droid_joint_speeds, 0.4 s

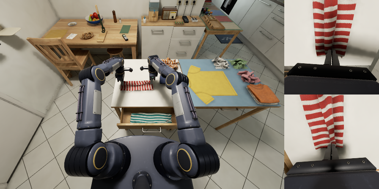R joints -6 84 11 28 -31 80 -72, 659 -84 854, -11 0 -99, 99 0 -11, 2. L joints 0 74 3 44 -25 71 -78, 641 174 854, -11 0 -99, -99 0 11, 2. Torso joints 570. Base. Head 0 56. Camera 46 0 1572, 56 0 -83, 0 -100 0

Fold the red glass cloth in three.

[0.01, -0.02, -0.01, 0.07, -0.01, -0.09, 0.02, 1.00, 0.00, -0.01, -0.01, 0.05, -0.01, -0.09, 0.01, 0.96, 0.000, 0.000, 0.000, 0.000, 0.00, 0.00]
